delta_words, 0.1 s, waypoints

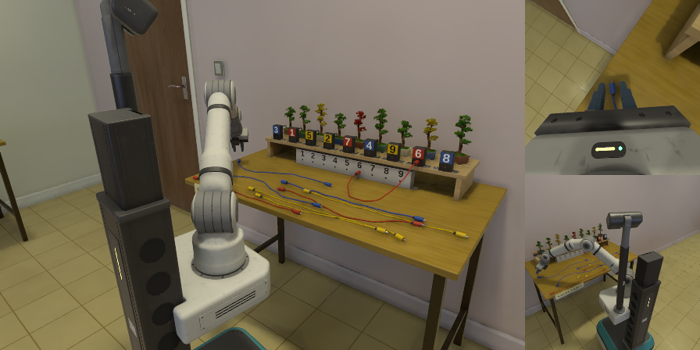R -135 496 1643, 3 83 56, 100 0 -5, 26. Base. Camera 568, -1 36 93, 100 4 0

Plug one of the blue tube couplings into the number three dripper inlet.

R right 1 down 3 away 2 tipaway 0 B501500500
